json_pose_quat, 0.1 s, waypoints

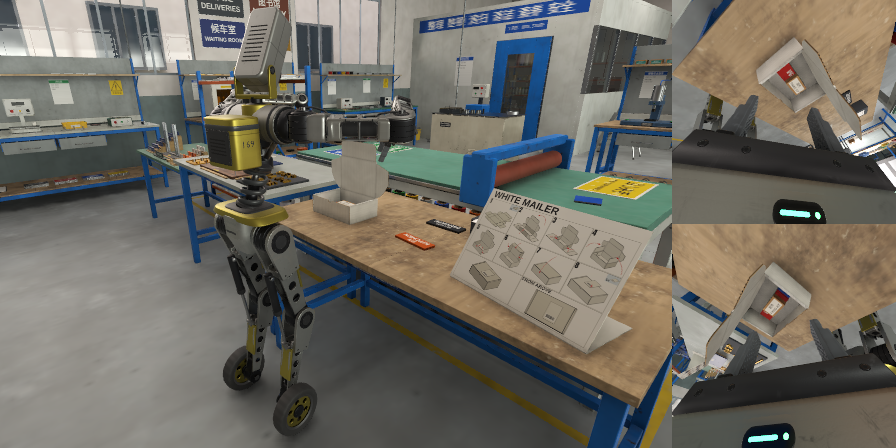R 456 -226 307, 5 44 -90, -72 -61 -34, 70. L 509 212 308, -5 -44 -89, 56 -76 34, 69. Base. Camera -779 -1121 576, 69 64 -35, 68 -74 -1
{"right": {"position": [0.456, -0.226, 0.307], "rotation": [0.217, -0.894, 0.386, 0.064], "gripper": 0.070}, "left": {"position": [0.509, 0.212, 0.308], "rotation": [0.211, 0.933, 0.278, -0.091], "gripper": 0.069}, "base": [0.000, 0.000, 0.000]}

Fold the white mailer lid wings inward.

{"right": {"position": [0.506, -0.175, 0.322], "rotation": [0.208, -0.896, 0.387, 0.063]}, "left": {"position": [0.545, 0.150, 0.323], "rotation": [0.236, 0.926, 0.276, -0.104]}, "base": [0.000, 0.000, 0.001]}
